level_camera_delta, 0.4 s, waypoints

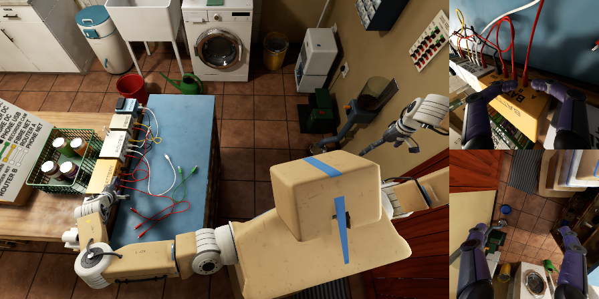R 576 810 433, 0 100 0, -97 0 -24, 126, tips 0 -74 146, 0 74 147. L -515 1007 357, -11 80 59, -5 59 -81, 20, tips 0 19 130, 0 -18 131. Base. Camera 1077, -3 88 48, 100 3 0

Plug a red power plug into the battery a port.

R501501504500500500500 L545477480437490503501t500500500i500500500 B500500500
